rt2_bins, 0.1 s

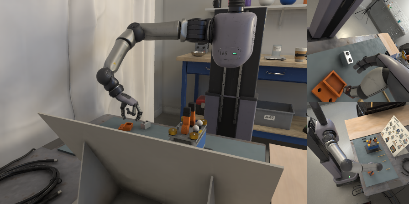R 369 -338 797, -2 -2 -100, -32 95 -2, 41, tips 13 12 105, 20 66 105, 5 66 105, -8 33 55. Base. Camera 1098 141 1146, -85 -43 -31, -45 89 0

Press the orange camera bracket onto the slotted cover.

0 127 125 126 128 127 128 124 128 128 128 128 128 128 128 128 128 128 128 128 128 128 128
